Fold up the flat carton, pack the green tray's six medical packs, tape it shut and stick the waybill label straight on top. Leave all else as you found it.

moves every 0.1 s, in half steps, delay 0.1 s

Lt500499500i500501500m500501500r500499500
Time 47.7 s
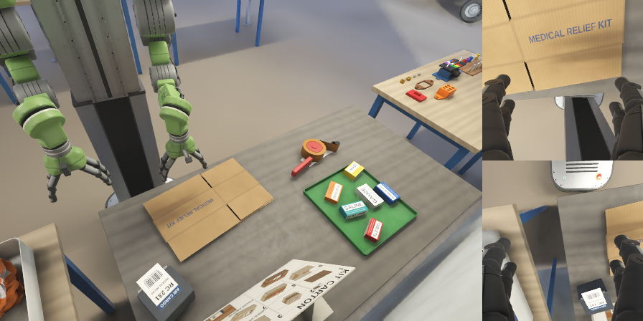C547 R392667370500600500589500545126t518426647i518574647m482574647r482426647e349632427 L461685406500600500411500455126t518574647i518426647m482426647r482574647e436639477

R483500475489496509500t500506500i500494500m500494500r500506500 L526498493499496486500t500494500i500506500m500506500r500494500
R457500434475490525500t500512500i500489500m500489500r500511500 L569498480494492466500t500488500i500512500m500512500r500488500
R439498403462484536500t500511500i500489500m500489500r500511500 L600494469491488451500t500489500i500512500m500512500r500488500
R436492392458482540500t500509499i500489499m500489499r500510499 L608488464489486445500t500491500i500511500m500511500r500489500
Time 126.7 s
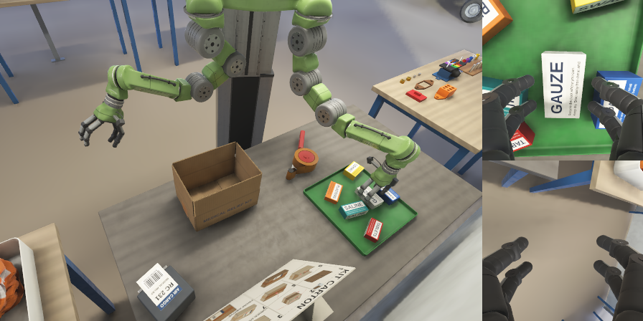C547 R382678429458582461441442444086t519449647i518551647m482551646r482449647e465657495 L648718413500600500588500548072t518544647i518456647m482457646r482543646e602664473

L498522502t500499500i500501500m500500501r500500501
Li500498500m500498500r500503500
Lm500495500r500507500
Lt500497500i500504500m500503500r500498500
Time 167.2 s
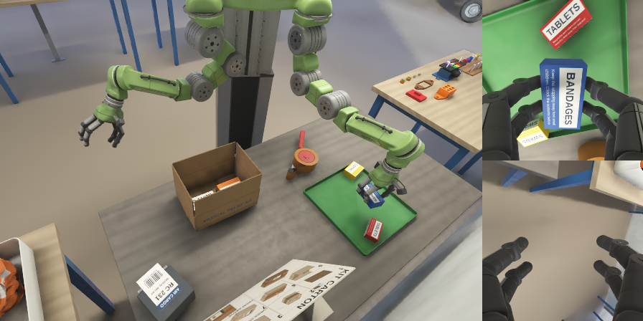C547 R382678429458582461441442444086t519449647i518551647m482551646r482449647e466657495 L632697395500600500403500474045t518530646i518470646m482470646r482530646e597647463

L391446438500530500500
L389444444498532502500
L386444450498532502500
L386446456500532502500
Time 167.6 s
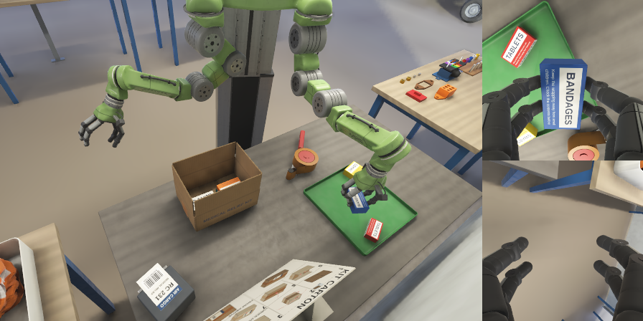C547 R382678429458582461441442444086t519449647i518551647m482551646r482449647e466657495 L610686382500600500400500496045t518530646i518470646m482470646r482530646e588639454

L382448462500530502500e450460467
L379448470500532500500e445466471
L379450480500532500500e443470477
L374452489500532502500
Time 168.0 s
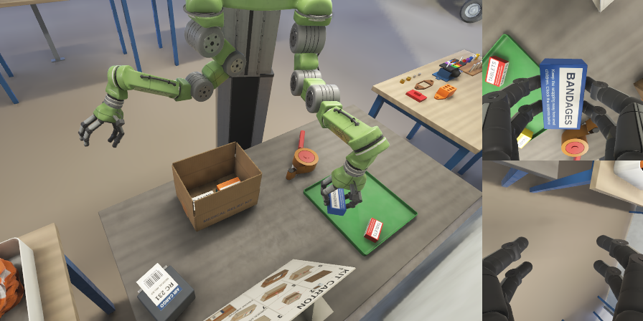C547 R382678429458582461441442444086t519449647i518551647m482551646r482449647e466657495 L586676373500600500402500518045t518530646i518470646m482470646r482530646e577631448

L374456501500532502500
L373458511500532500500
L374464525500532500500
L376470537500532502500
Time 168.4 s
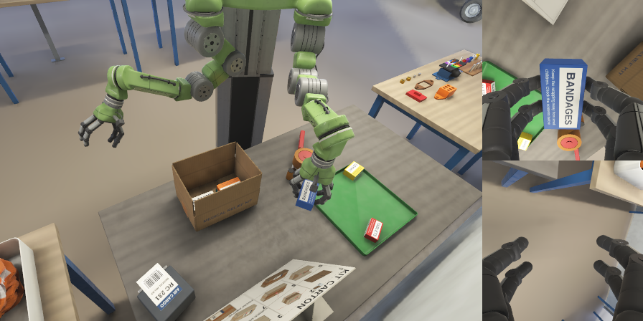C547 R381678429458582461441442444086t519449647i518551647m482551646r482449647e466656495 L559667373501600500408501540045t518530646i518470646m482470646r482530646e565624447

L379476550500534502500e444494529
L383480558500534502500e446500531
L386488568500532502500e450506537
L392494578502532500500
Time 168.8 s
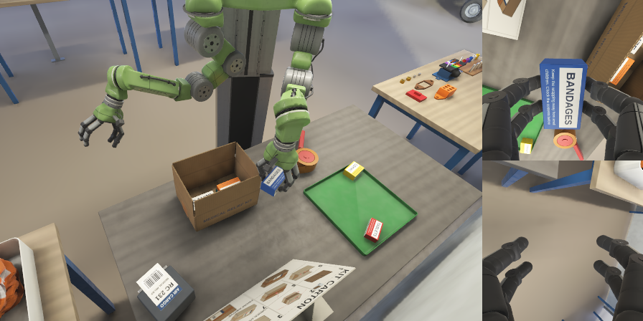C547 R381678429458582461441443444086t519449647i518551647m482551646r482449647e466657495 L534662381500600499421501561045t518530646i518470646m482470646r482530646e553622453

L399506587502532500500
L407516591502534500500
L419536594502534502500
L433556589502532502500
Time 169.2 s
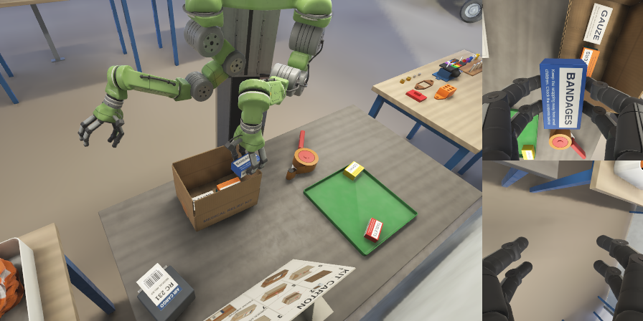C547 R381678429458582461441443444086t519449647i518551647m482551646r482449647e466657495 L512662398501600499437501577045t518530646i518470646m482470646r482530646e545625464

Re500500502 L459582562502520500500e492574540
Re500500500 L482602533502510500500e499578524
Re500500498 L497618510e505578514
L502622502
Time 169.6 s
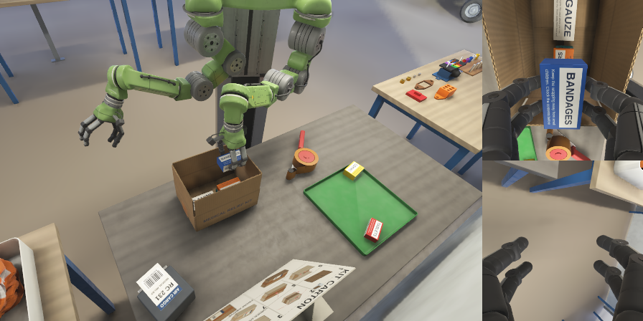C547 R381678429458582461441442444086t519449647i518551647m482551646r482449647e466656495 L502678411501600500450500587045t518530646i518470646m482470646r482530646e543637473

L504612500
L504594502
L504570502
L502548502t500494499i500509499m500508499r500490498
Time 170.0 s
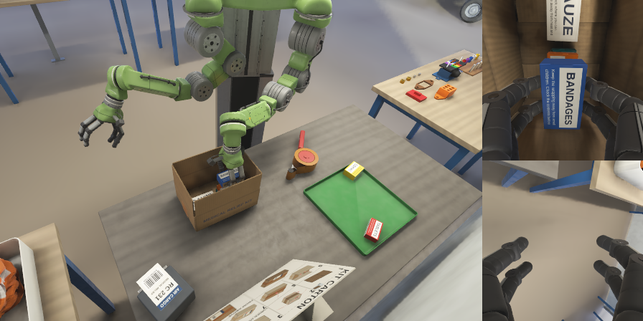C547 R381678429458582461441443443086t519449647i518551647m482551646r482449647e466656495 L502701411500600501450499587045t518530646i518470646m482470646r482530646e544650474

L502524502t500498500i500503500m500503500r500497500
L502508502498500500500t500501500i500499500m500499500r500501500
Lt500501500
Lt500502500i500498500m500498500r500502500
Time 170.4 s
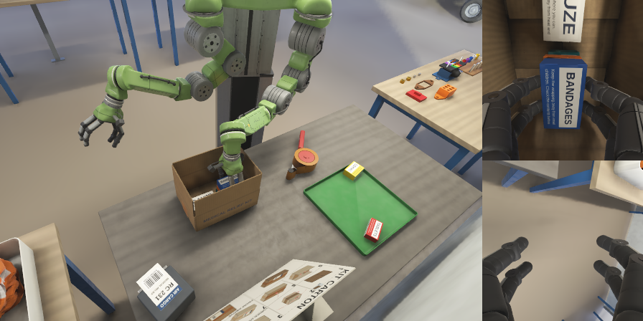C547 R381678429458582461441443444086t519449647i518551647m482551646r482449647e466656495 L503707411500600500450500587047t518531647i518469647m482469647r482531647e545654475

Lt500502500i500498500m500498500r500502500
Lt500505500i500495500m500495500r500505500
hold
hold
hold
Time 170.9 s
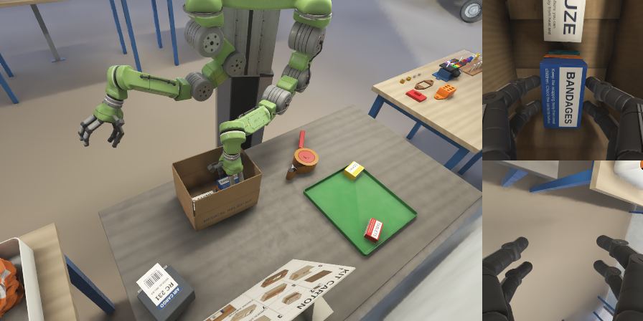C547 R381678429458582461441443444086t519449647i518551647m482551646r482449647e466656495 L503707411500600500450500587056t518536646i518464646m482464646r482536647e545654475

hold
hold
hold
L502498502
L504498502
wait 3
L502462504
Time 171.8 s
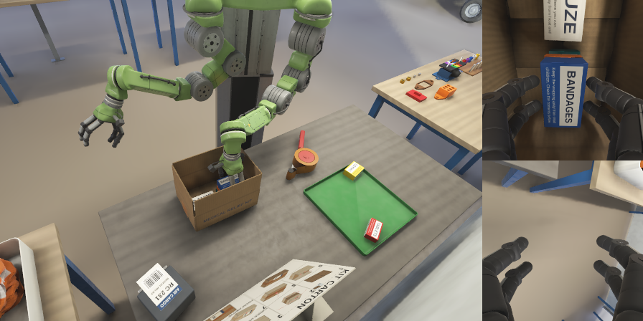C547 R381678429458582461441443444086t519449647i518551647m482551646r482449647e466656495 L503707411500600500450500587058t518537646i518463646m482463646r482537647e545654475

L502424504
L502388502
L502372500500502500500t500503500i500497500m500497500r500503500
Re500502500 L508364496500508500500t500508500i500492500m500491500r500508500e495418484
